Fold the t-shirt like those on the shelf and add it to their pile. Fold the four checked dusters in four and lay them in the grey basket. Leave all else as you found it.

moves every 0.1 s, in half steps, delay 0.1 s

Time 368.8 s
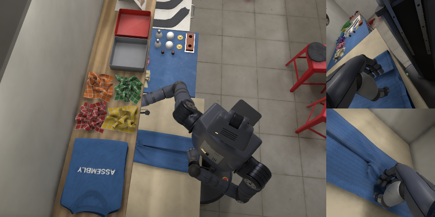C567 R454941389499600495480495402023t515528624i521565626m504566625r488566622l472568609e529880441 L555935346501600507490507401037t515479625i521427625m504427625r487426622l472424609e617908287

R499506496
R500502494
R501502492
R501500492
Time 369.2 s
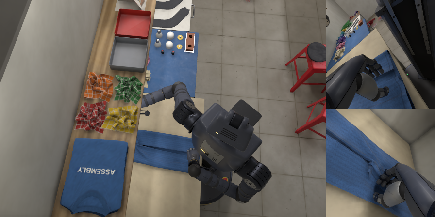C567 R454942388499600495481495402023t515528624i521565626m504566625r488566622l472568609e528881440 L555935346501600507490507401037t515479625i521427625m504427625r487426622l472424609e617908287

R499500496
hold
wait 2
R499500497t500503499i500496499r500493500l500493500
R499500496t501510498i500493498m500498499
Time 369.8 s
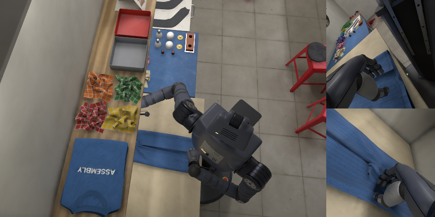C567 R454943387499600495481495402023t515528624i521565626m504566625r488566622l472568609e528881440 L555935346501600507490507401037t515479625i521427625m504427625r487426622l472424609e617908287

R499500496t501517495i500490497m500496499
R499500496t502519494i500490497m500495499
R500500494t501514495m500496499r500499500
R498500493i499495499m500497499r500498500l500499500
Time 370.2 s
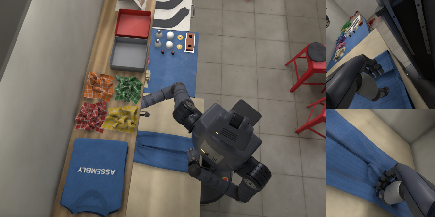C567 R454943386499600495481495402000t516544620i521555623m504562624r488560622l472561609e528881440 L555935346501600507490507401037t515479625i521427625m504427625r487426622l472424609e617908287

R498502493t501506498m500497499r500498500l500498500
R500502494t499489505i500503502m499500502r500497500l500496500
Rt499492505i501500502m499499502r500495500l501494500
Rt499494504m500498502r500495500l501494500
